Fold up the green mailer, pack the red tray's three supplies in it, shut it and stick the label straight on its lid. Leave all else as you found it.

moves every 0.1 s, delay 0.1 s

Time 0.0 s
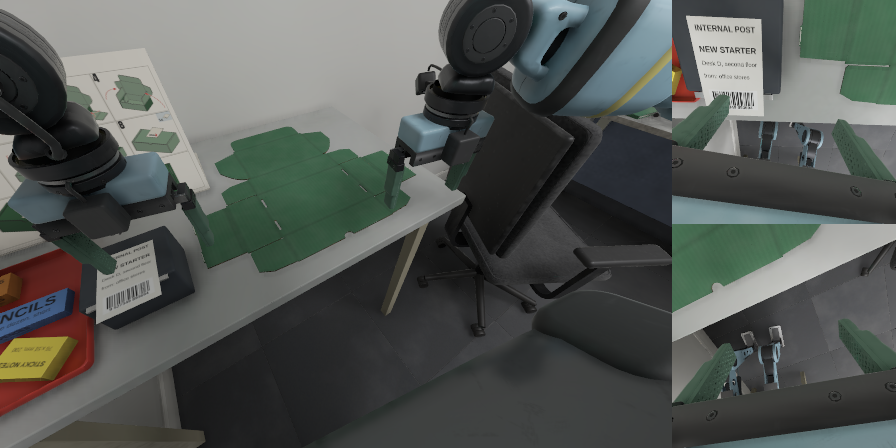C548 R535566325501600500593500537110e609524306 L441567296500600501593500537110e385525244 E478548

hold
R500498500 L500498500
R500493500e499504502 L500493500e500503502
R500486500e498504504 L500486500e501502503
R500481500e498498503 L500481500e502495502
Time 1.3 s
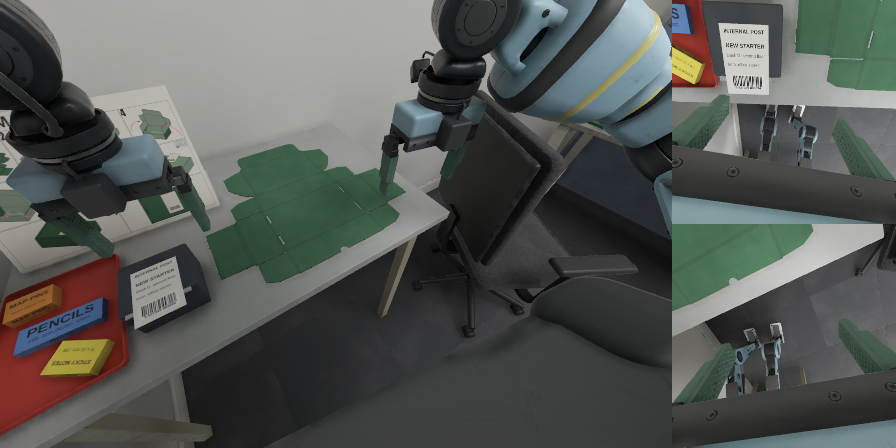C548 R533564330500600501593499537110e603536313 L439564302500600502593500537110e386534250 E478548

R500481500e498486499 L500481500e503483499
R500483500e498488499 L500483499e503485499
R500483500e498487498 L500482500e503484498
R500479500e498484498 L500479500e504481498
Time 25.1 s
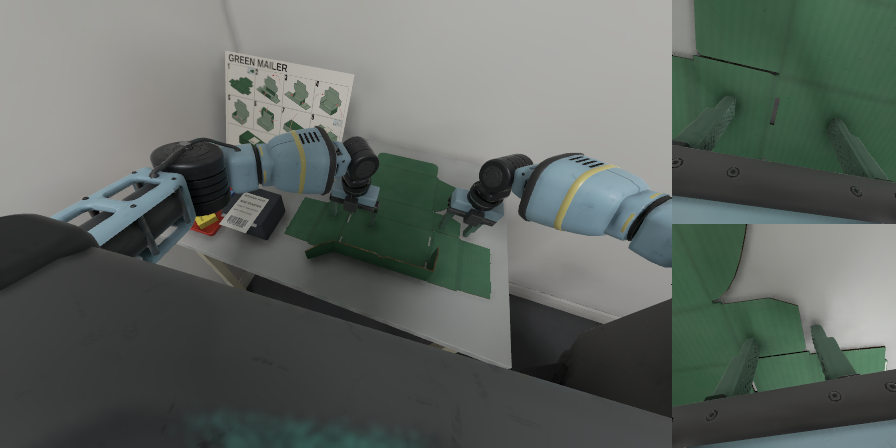C555 R580639342491600503594509466056e606555273 L512639352500600501594500466098e444568320 E516555

hold
hold
R496505503
R493504505
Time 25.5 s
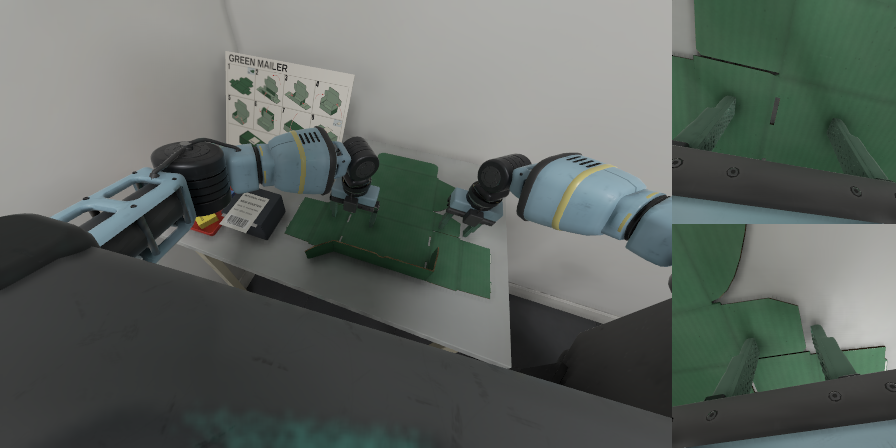C555 R580639343492600503594508466056e605555274 L512639352500600501594500466098e444568320 E516555

R489503506
R487502507501499502500
R491499505
R492496504
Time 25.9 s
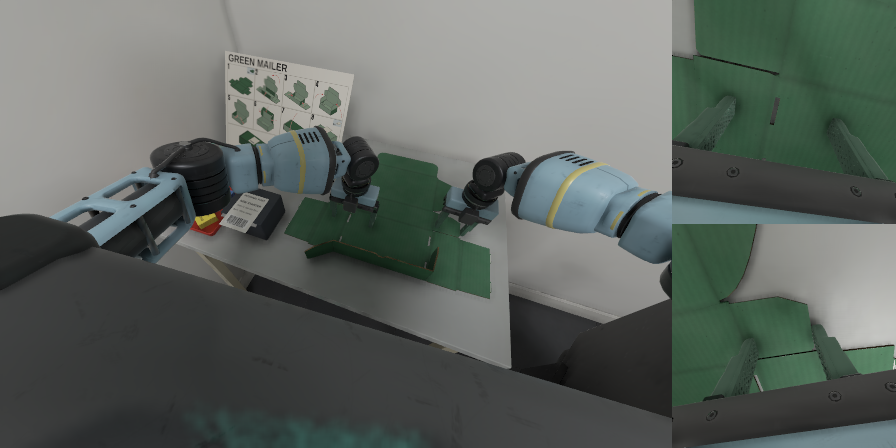C555 R578639343493600502594508466058e603556274 L511639352500600501594500466098e444568320 E516555

R491491505
R490488505
R488486506
R486484507
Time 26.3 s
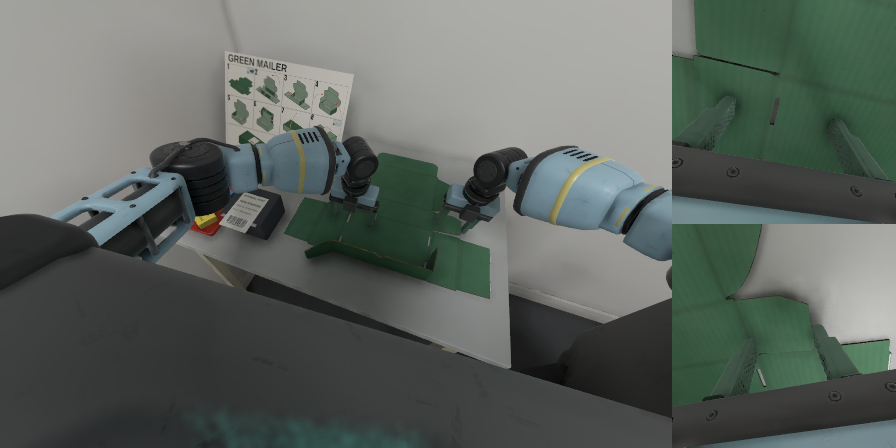C555 R577635344493600502594507466059e604554274 L511639352500600501594500466098e443568320 E516555

R482482508
R478483510e493488506
R473486512
R468490513
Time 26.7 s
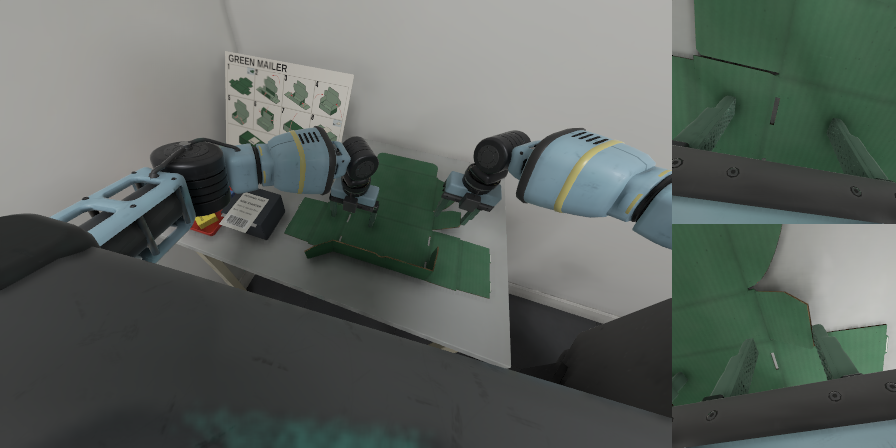C555 R573627345493600502594507466059e603549276 L511639353500600501594500466098e443568320 E516555

R464498515
R463508515
R465521515
R470531513501500502500
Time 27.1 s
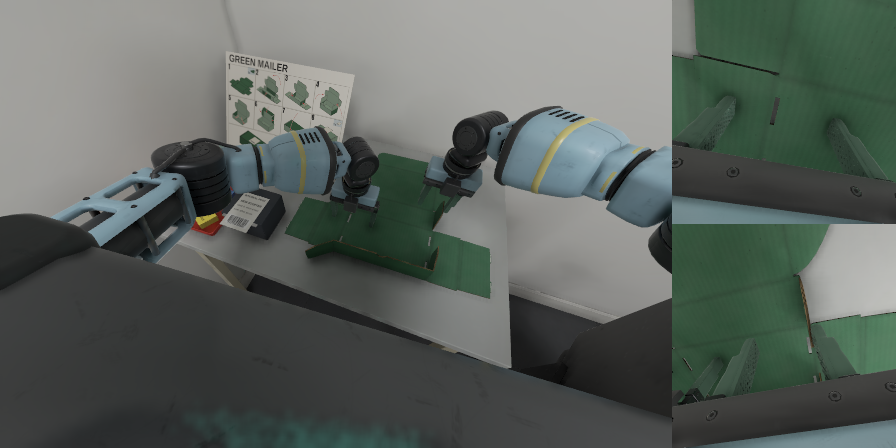C555 R558621351492600503594508466055e591548283 L512639353500600501594500466098e444568320 E516555

R482540509
R489537507
R494523505e488511502
R500513500500499500540
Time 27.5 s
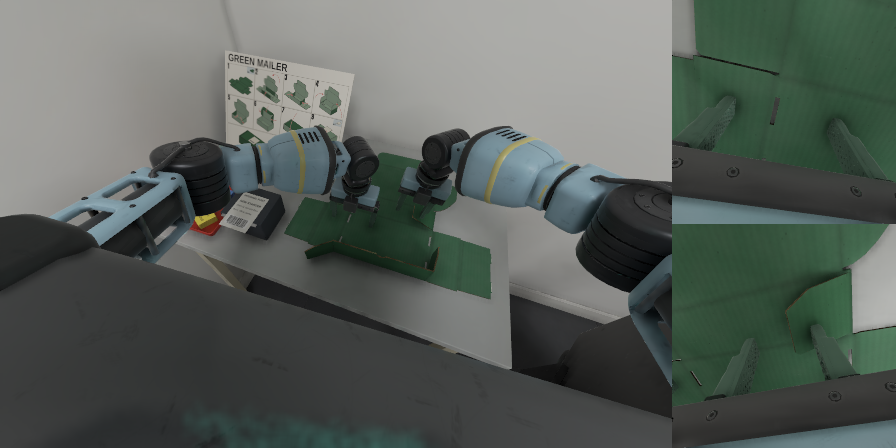C555 R550634353491600503593509466056e583556284 L511638352500600501594500466098e443568319 E516555

R517501491500500496540
R530494481501500493540 L496515497500501504460
R525494474502500493540 L491495496500501503460e492493503
R509498468503500494500 L485470493499500502460e480481506
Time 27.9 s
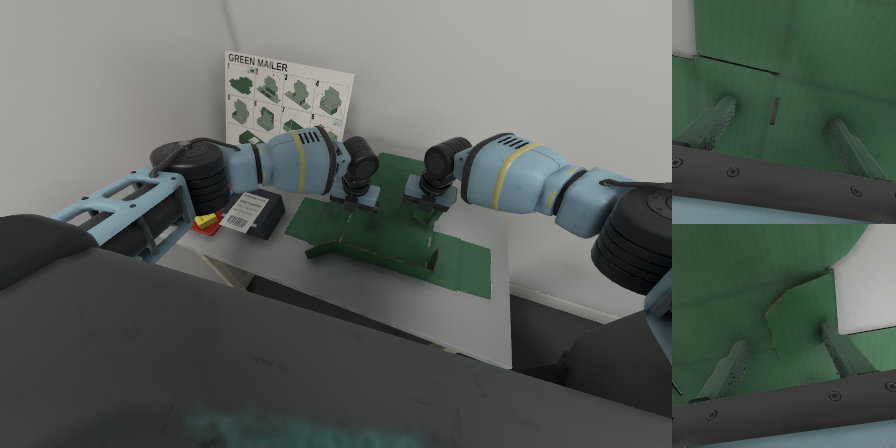C555 R557634347498600505594503466091e593551280 L511638351500600501594500465087e441567319 E516555

R492500463506500496500 L482449493500500501477e474473507
R484504460507500498500e517486491 L481448488500500500500e472474505
R484510464505500498500 L477463478499500500500
R488511474504500499500 L471475470
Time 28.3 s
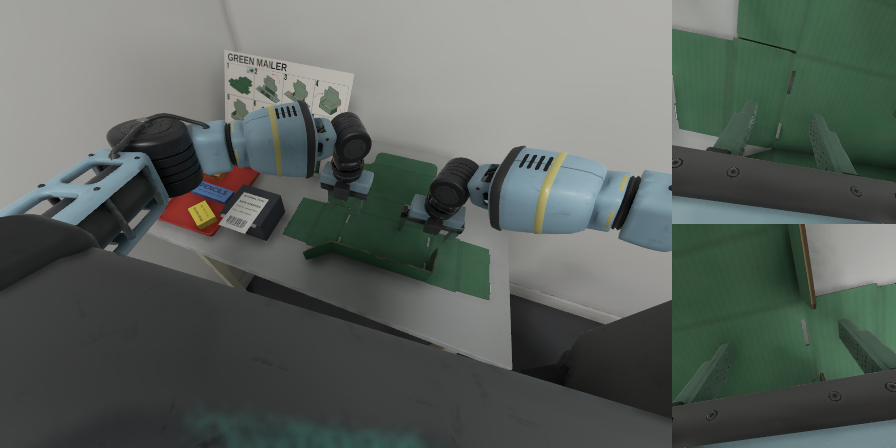C555 R555635333504599513594500466110e601546276 L504621348500600501594501466056e432558321 E516555

R492517484 L465489461499500500500
R497519493500500500500 L462496455
R498514498 L461501453e457499488
R499514498 L464507457
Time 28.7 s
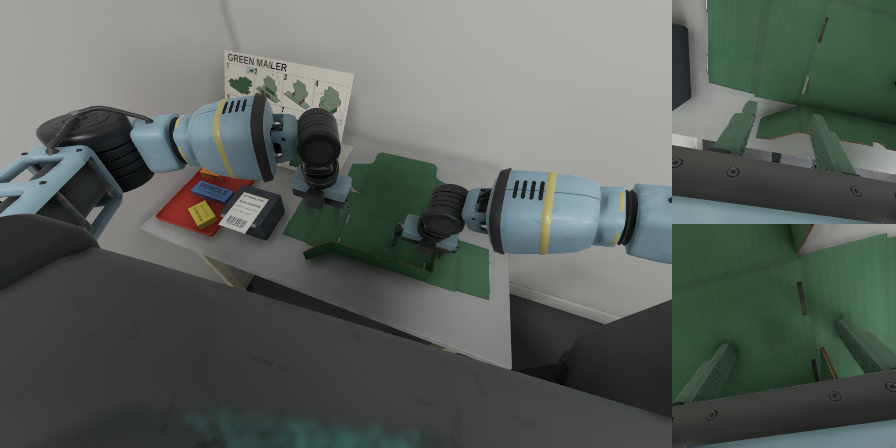C555 R552639327507598518594500466110e602547276 L488614329500600501594500466056e410556318 E516555

L476524471
L488542486
L494549499
L495544511
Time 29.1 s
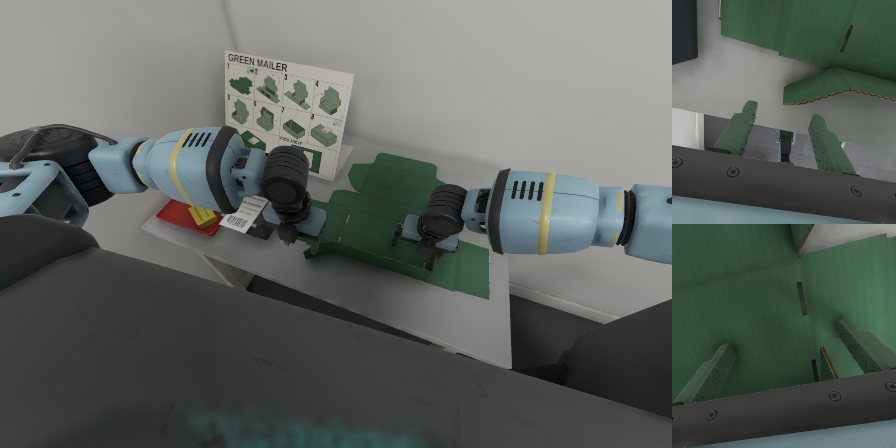C555 R552638327507598517594500466110e602547276 L479623319500600500594500466056e403560314 E516555

L494527527e502505499
L496510541
L506501545
L519501541
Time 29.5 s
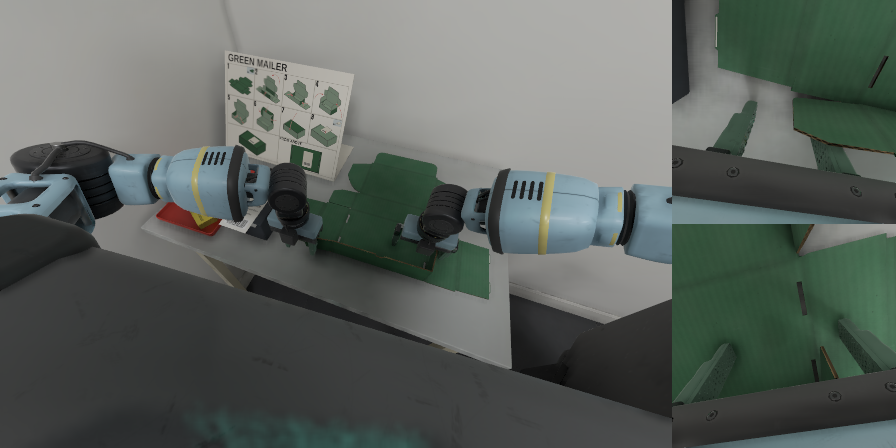C555 R552639327507598517594500466110e602547276 L477636329500600500594500466056e404564314 E516555

L532500530
L540500518
L543501501e540502509
L542501487
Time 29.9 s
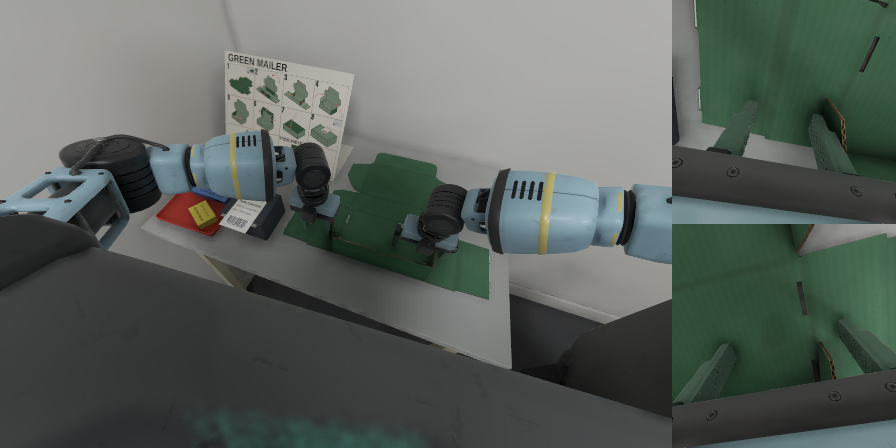C555 R552639327507598517594500466110e602547276 L489635342500600499594500466056e418565318 E516555

L533500472
L523500465
L511501474
L503501492
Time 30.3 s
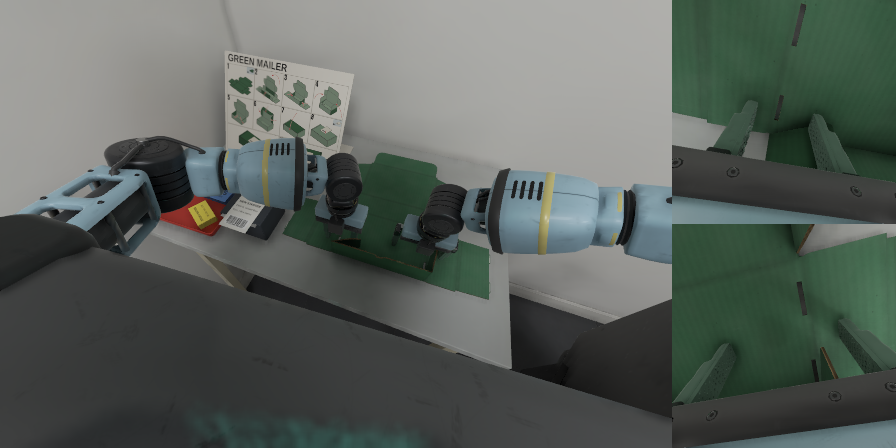C555 R552638327507598517594500466110e602547276 L503635331500600500594500466056e429567319 E516555

L498501520499500499500
L496501545498500497500
L495500557498500496500e504494502
L494500558499500497500
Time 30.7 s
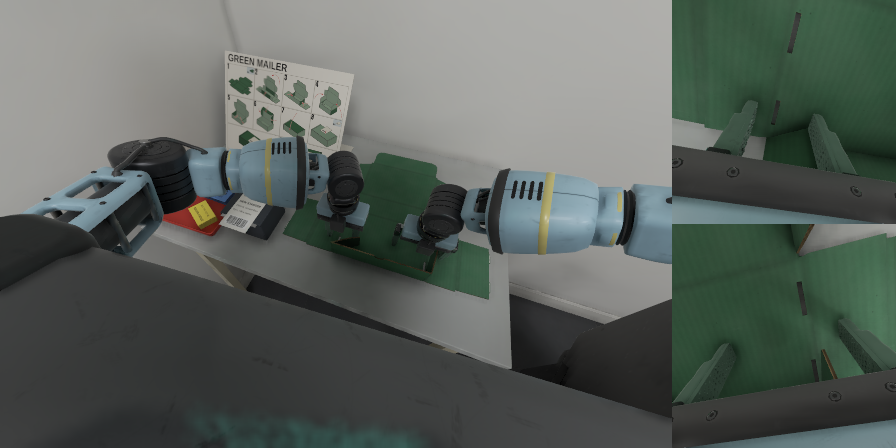C555 R552638327507598517594500466110e602547276 L503635338502600499594498466056e429567319 E516555

L495500558499500497500
L495501555499500497500
L496503546500500497500
L497506535500500498500
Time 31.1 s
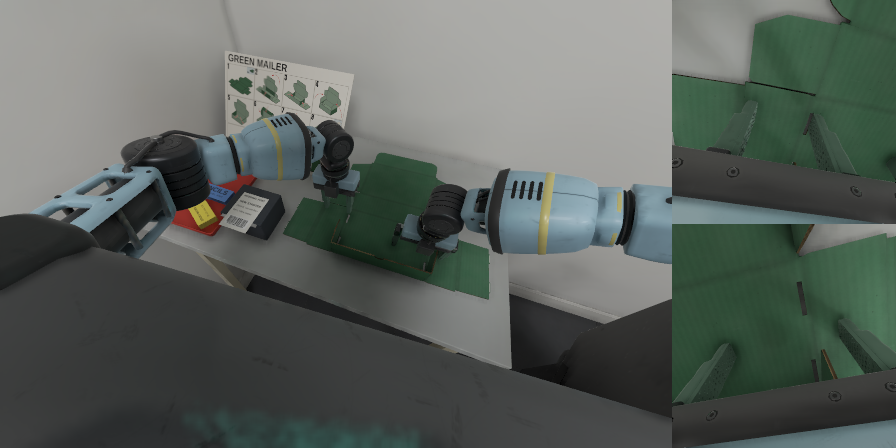C555 R552639327507598517594500466110e602547276 L501635362507600496594492466056e436566320 E516555

L499512520
L501515507
L501511501
hold
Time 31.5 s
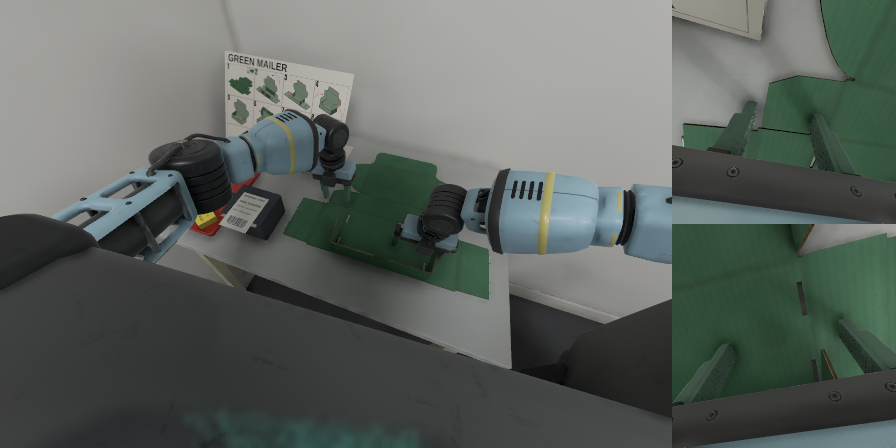C555 R552639327507598517594500466110e602547276 L500638372509600496594491466056e444567319 E516555

hold
R499516498499500500500 L503505499
R499517498498500500500 L506504497
R499519498498500499500 L510503495
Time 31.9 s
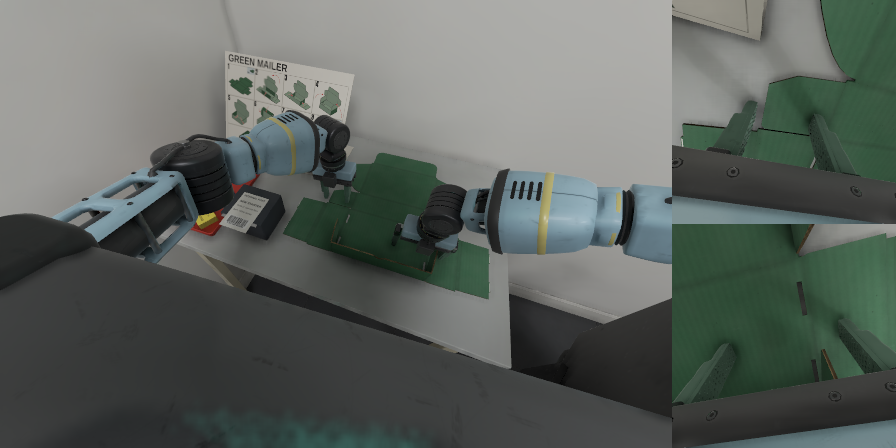C555 R552639327507598518594500466110e602547277 L501638372508600497594492466056e444567320 E516555

R499520498498500498500 L513502494
R499521498 L510499497
R499521498497500498500 L508496498
L509491497
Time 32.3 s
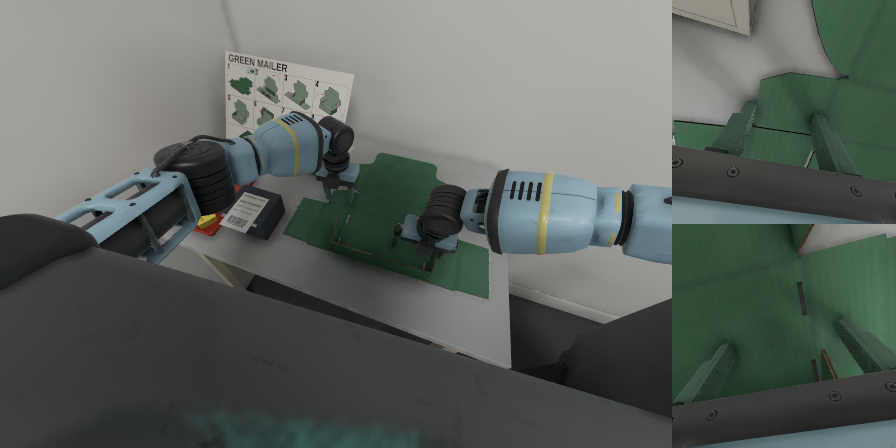C555 R553639327507598518594499466110e602547277 L502638371507600498594493466058e446567319 E516555

L510489497
L512486496e499491503
L515484496e500489503
L519482494e503491502
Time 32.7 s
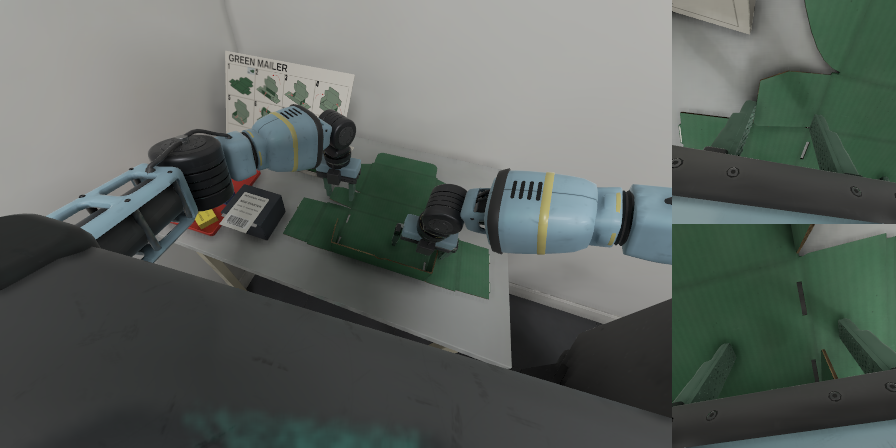C555 R553639327507598517594499466110e602547276 L504632370507600498594493466058e445563321 E516555

L523482493e507492501
L528485491
L532490490
L536498488
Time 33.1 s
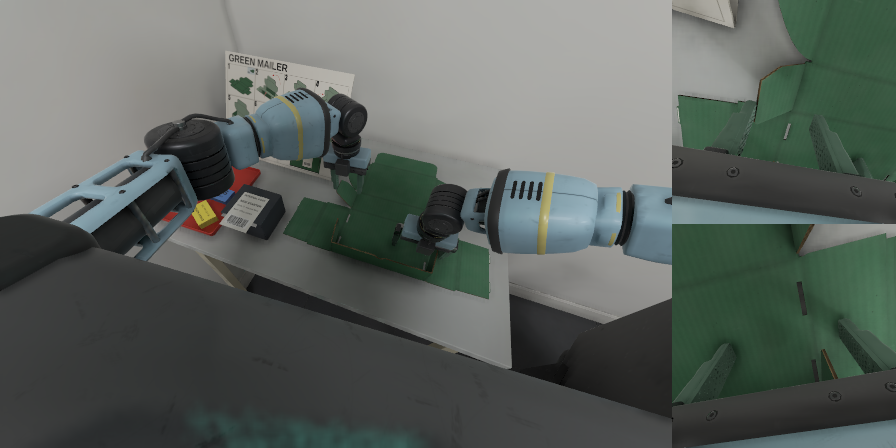C555 R553639327507598517594499466110e602547277 L511623368506600498594493467058e450559321 E516555

L538507488
L536520488
L530532490
L519541494
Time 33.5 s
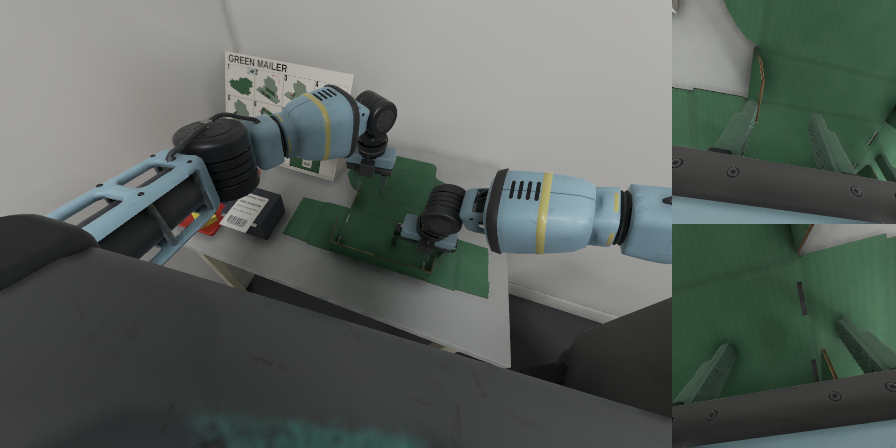C555 R552639328507598518594499466110e601547277 L525621363508600498594492466054e459559320 E516555

L512538497
L508522499
L501511501
L490497507
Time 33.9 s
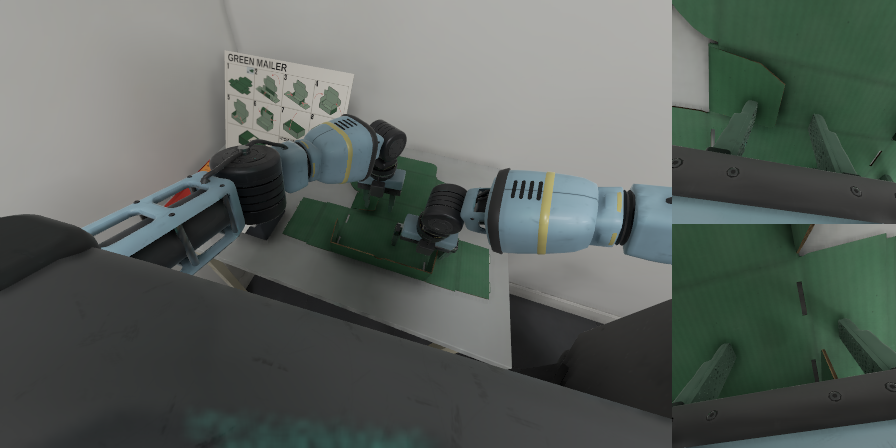C555 R552638327507598517594499466110e601547277 L531636360508600497594491466056e468566314 E516555

L479486512e476490512
L474485519502500502500
L474490523504500503500
L475494526504500504500
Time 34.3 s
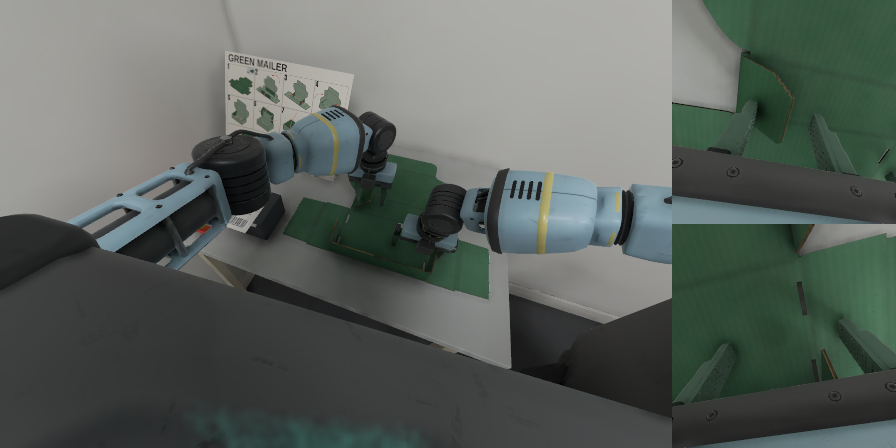C555 R552639327507598517594499466110e602547277 L523631365507600498594493466056e461563317 E516555

L476494526504500505500
L486497517503499503500
hold
hold
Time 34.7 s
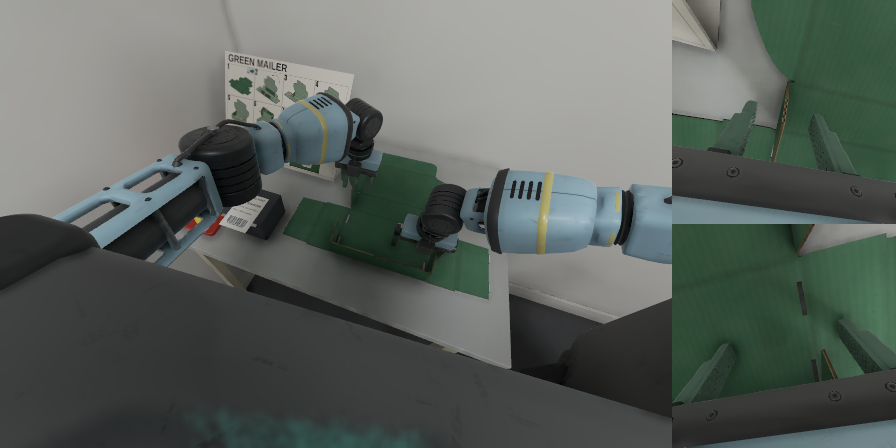C555 R552639327507598517594499466110e601547277 L514628373502600504594500466056e458561319 E516555

L500502502500500501460
L500503502500500500460
L500503502499500500460
L500503502499500500462
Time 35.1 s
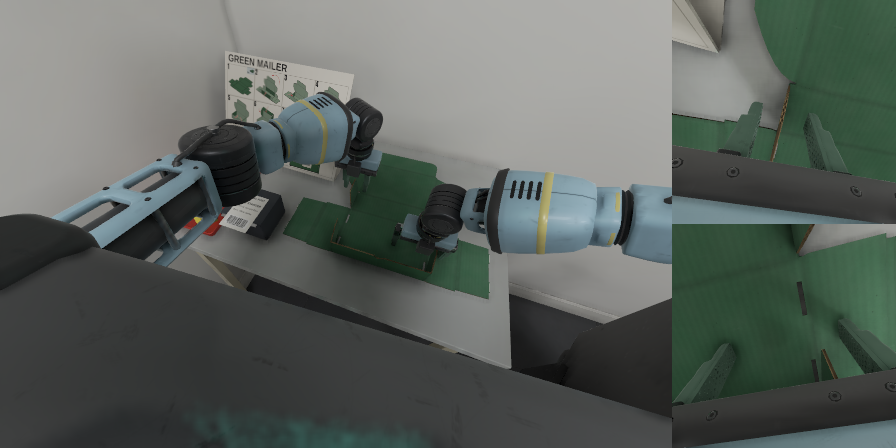C555 R552639327507598517594499466110e601547277 L514628374502600505594500466031e458561319 E516555

hold
hold
hold
hold
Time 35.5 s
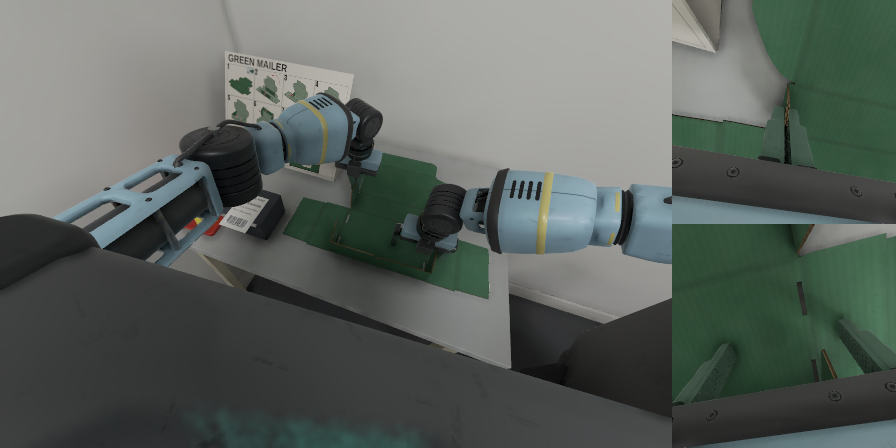C555 R552639327507598517594499466110e601547277 L514628373502600505594500466002e458561319 E516555

L497499499
L496495495500500501505
L494492490501500500500
L494491487503501499500
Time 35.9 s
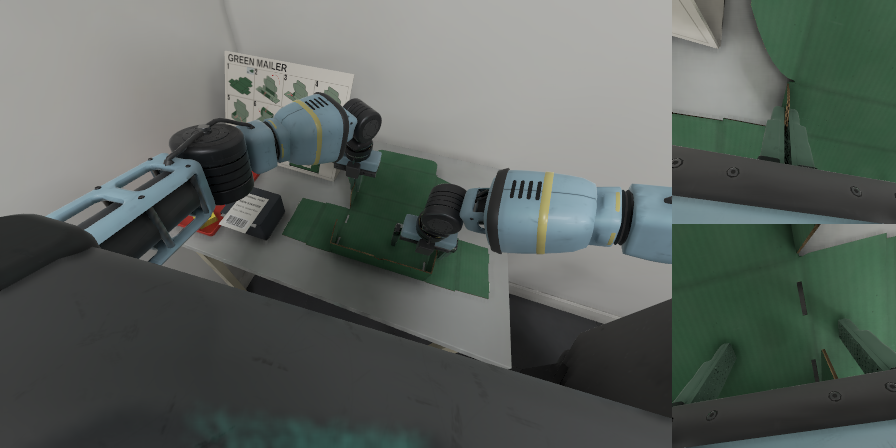C555 R552639327507598517594499467110e601547276 L513626371503600507594500467003e452560320 E516555

L493493484506501499500e467494506
L492496481507501498500e466494505
L492500477508501497500
L491505474509501497500
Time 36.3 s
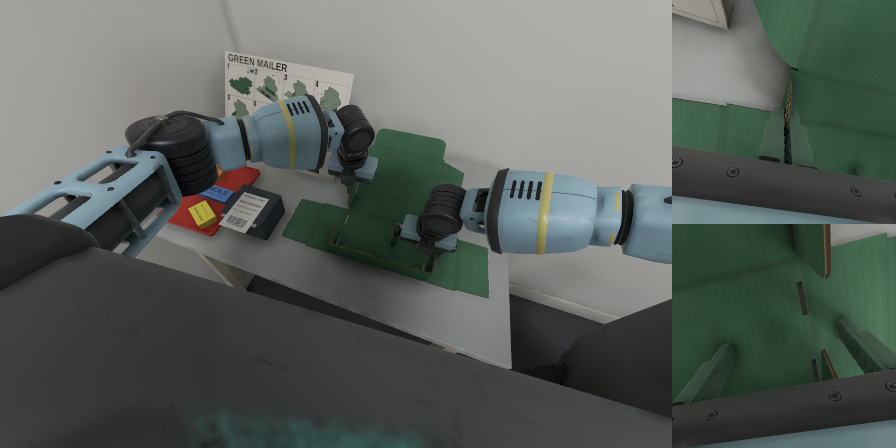C555 R552639327506598517595499468110e601547276 L511624365507598518594499467003e440559322 E516555

L491511474509501498500
L491517475508501498500
L492522476506501498500
L493526479503501499500
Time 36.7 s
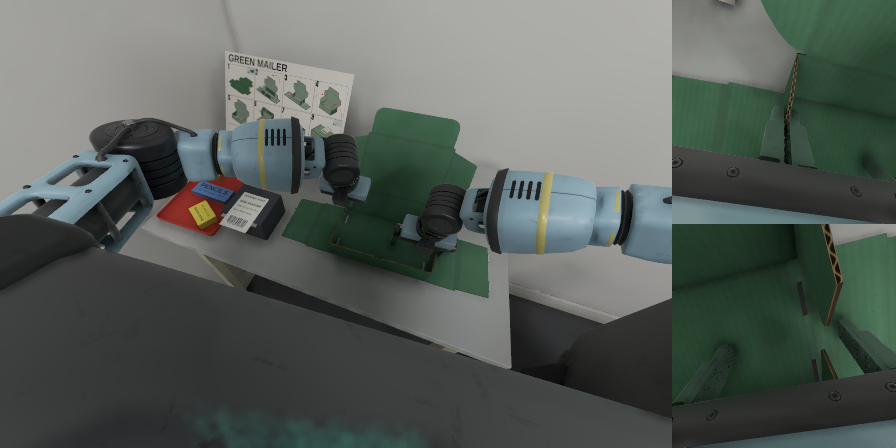C555 R552639327506598517595499467110e601547277 L507627354513593535594500467003e426562321 E516555

L496526488
R500519498499502497500 L499525497
R500508499507502496500e496498502 L500522502e504506499
R499497502516501495500 L501520504
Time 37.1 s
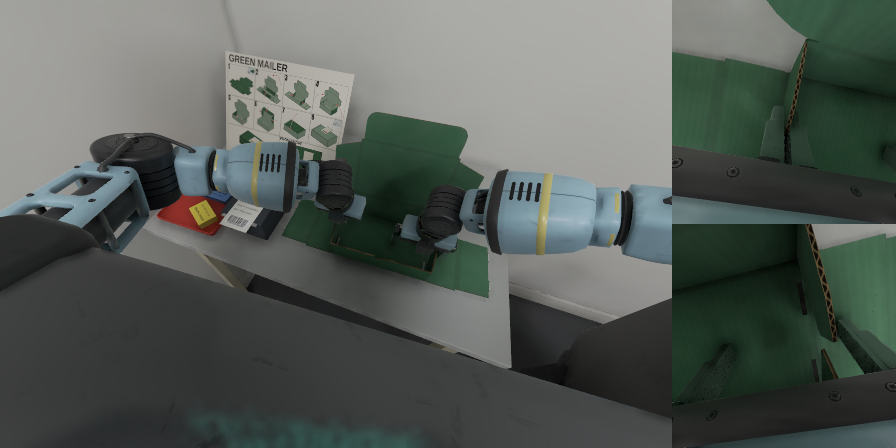C555 R552638327508598520594499467110e602547277 L506633350513592536594500467003e425565320 E516555

R502499510522501492500 L501514504
R506502518525501491500
R504504513516500494500 L499507499
R501506505506500499500
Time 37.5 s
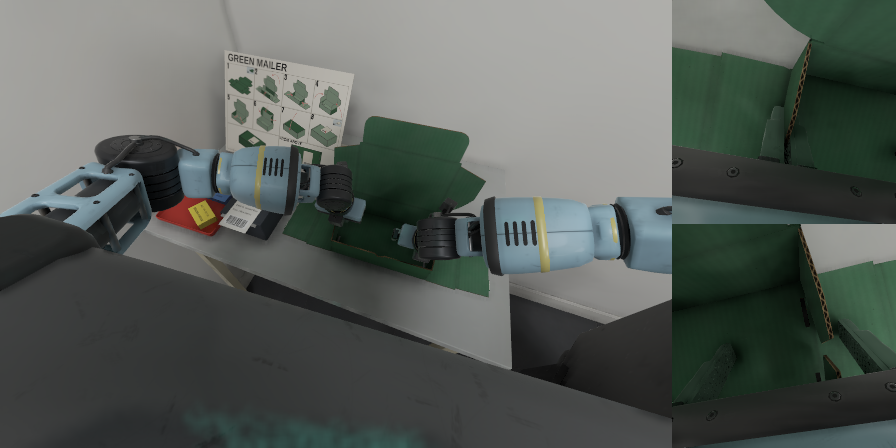C555 R553637332518585549594500466110e601547276 L506636351513592536594500466003e425565319 E516555

hold
hold
R504489493497500502460e508487496 L500508500499500501490
R508471489494500505460e518472489 L500509500
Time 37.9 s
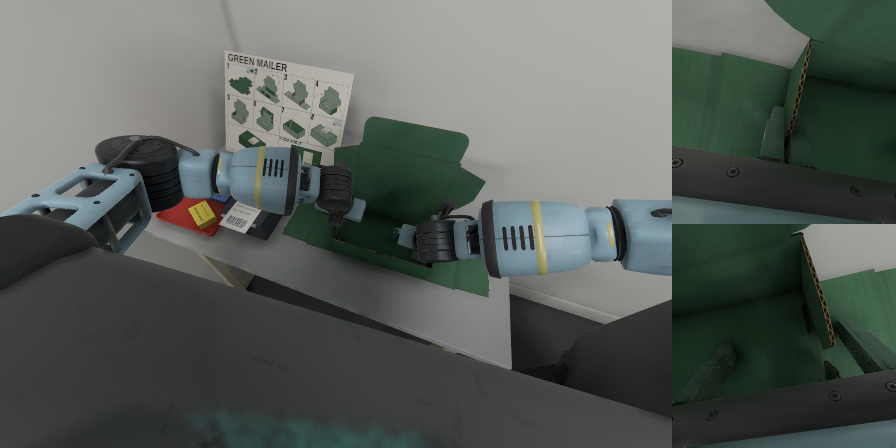C555 R554635330517586548594500467102e602545275 L506636351513592536594500466003e425566319 E516555

R511458491494500506460e524466483 L499509500499500500500
R512459490493500506460e521468482 L499511499500500500500
R516466490496500505460 L499512499501500500500
R523474492501500504460 L499513500
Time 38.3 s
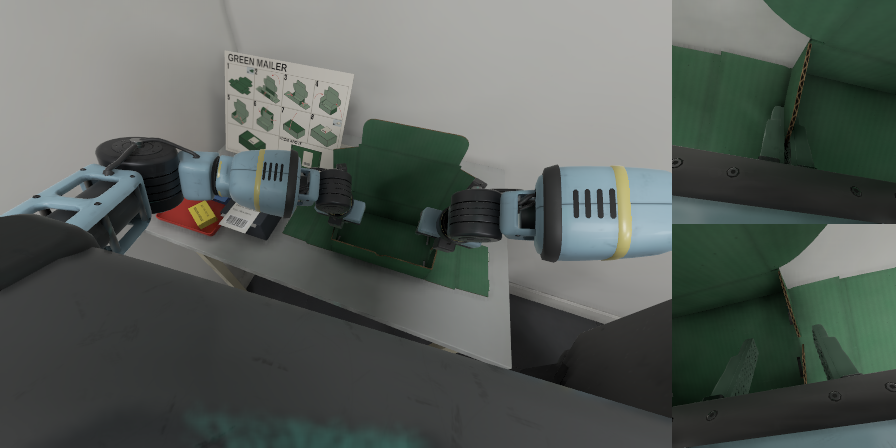C555 R558619327510590542594505467051e610535270 L506637351514591539594500467002e425566319 E516555

R533486492508501504460
R540495492513501503470 L499511500497500500500
R544501489510501504500 L499511500496500496500
R544502487505500505500 L500510500495500492500
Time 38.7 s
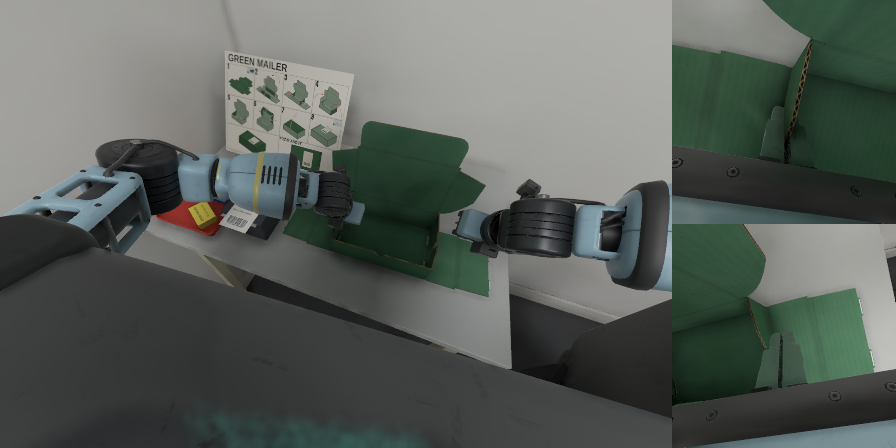C555 R573614322506585553593514467000e624533255 L506637351515591540594499466002e424567319 E516555

R544502486503500505500 L500510500494500489500
R544503486502500504500e523514448 L500510500493500488500
R545503486501500505500e519515447 L500509500494500489500
R541505487501500505500e512510456 L501509500495500491500
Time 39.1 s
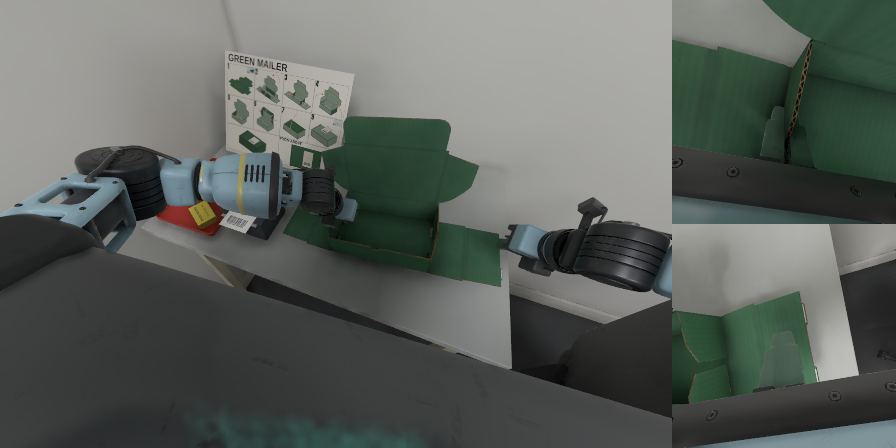C555 R595614315498582557592524468000e638539227 L506637351532589534592480467002e415569316 E516555

R519513495 L501509500496500495500
R496523503
R485528507
R484525507
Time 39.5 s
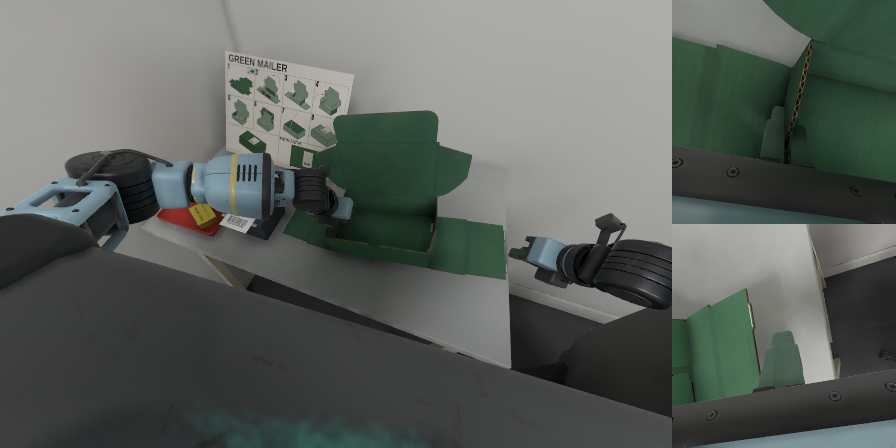C555 R597622315497582557591526468000e639543226 L506637351536588532591475467002e414569315 E516555

R487509505 L501509499498500501500
R490492504500500500510 L501510499499500502500
R492484504500500500506e500490503 L501510499499500503500
R488485505500499501504e498491507 L502510499499500504500
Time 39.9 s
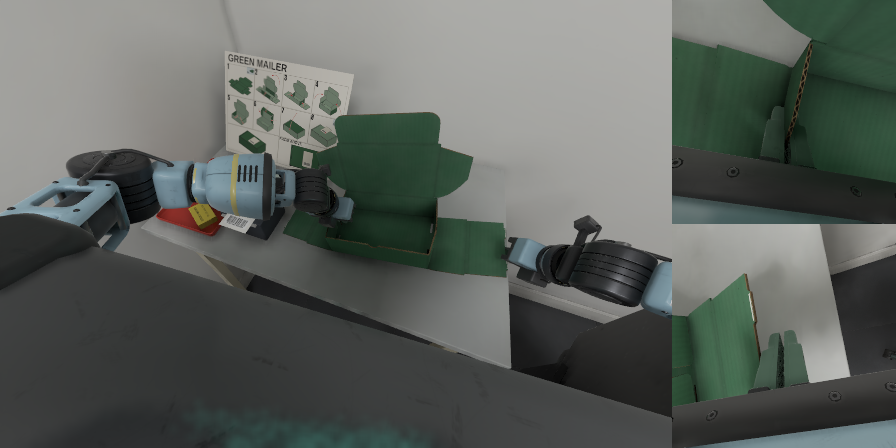C555 R593622316497582558591526468010e637545229 L505637351534588533592478467002e414569316 E516555

R490491505 L502510499499501505500
R493496504500500500514 L501510500500501506500
R495500503 L501510500500500507500
R494501503500500500510 L501510500500500507500
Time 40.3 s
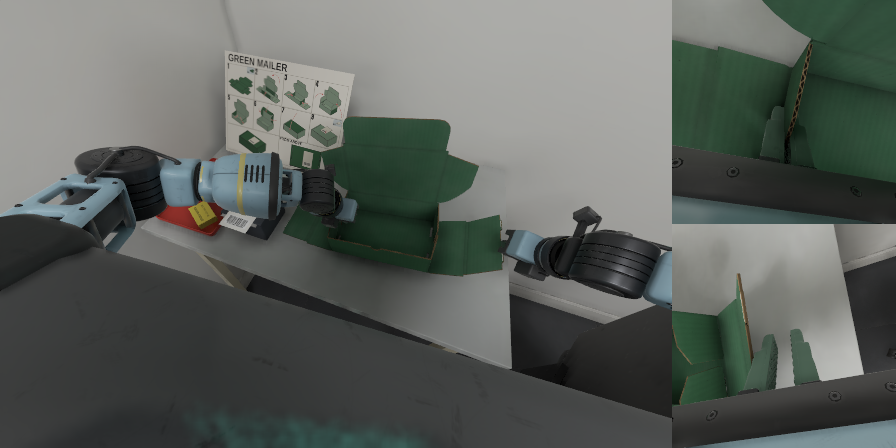C555 R590618317497582558591526468016e637542231 L506637351527590535593485466002e417569317 E516555

R493503503 L500510500500500507500
R492506504499500500510 L500510500500500507500
R493507504 L500511500501500507500
R493506504500500500510 L500511500500500506500e512499502
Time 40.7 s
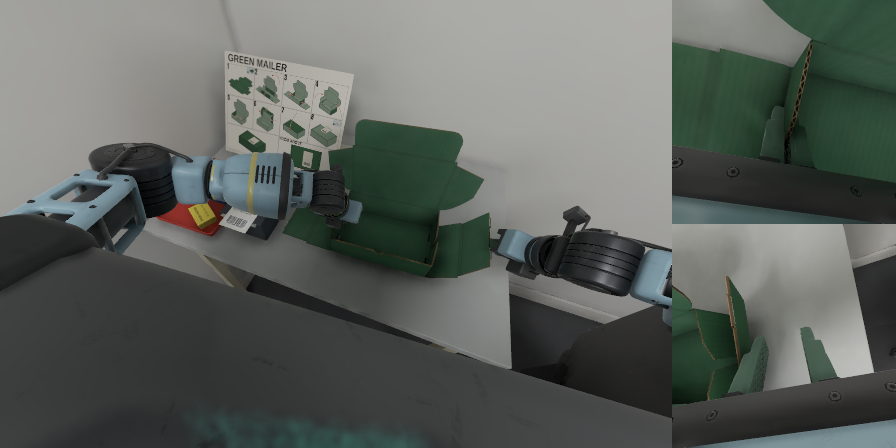C555 R587620318496582557591526468036e636543234 L506637351518591538594495467002e422568318 E516555

R489500505501500502500 L499510500499501504500
R485494506501500504504
R484490507502500505500 L499510500498500501500
R483490507502500506505
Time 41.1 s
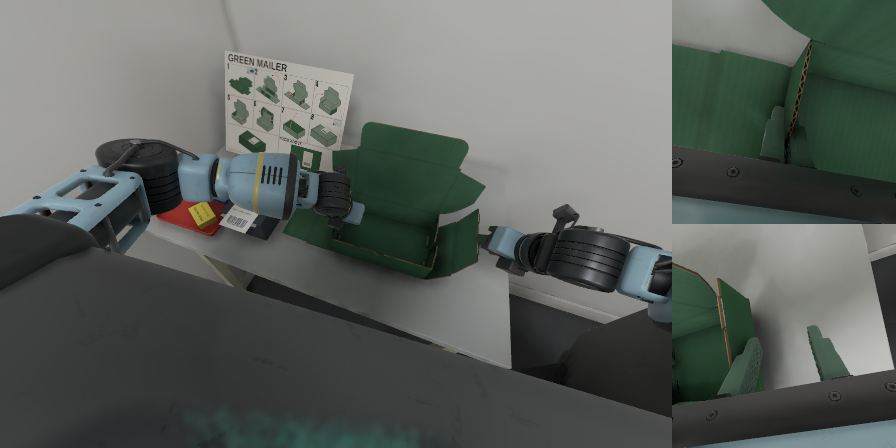C555 R581618320493580559590531468049e635544237 L506637351515591540594499466002e424567319 E516555

R477494509503500510500e497502507
R470498512504499513500e496508509
R467503513504499513500e494515511
R467506512504500511500e492518514
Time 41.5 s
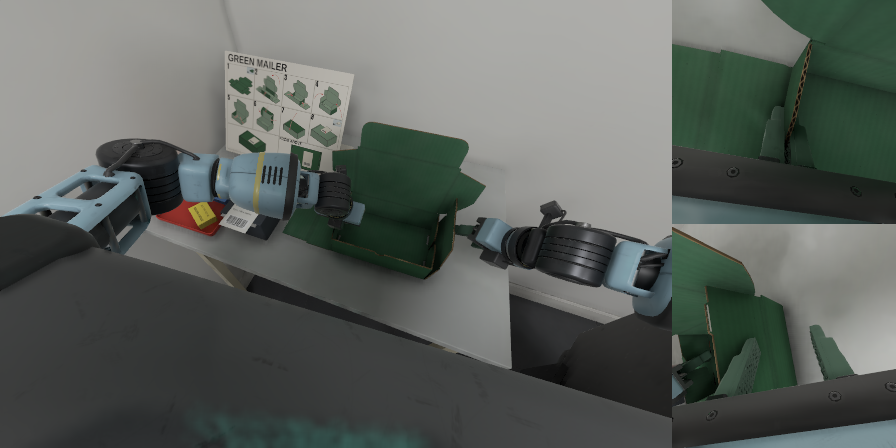C555 R569616324479575563583547471054e633547241 L506637351514591540594500466002e425567319 E516555

R467509512502500505500e487515522
R468512512499499498500
R478511510497499491500
R491512504495500485500
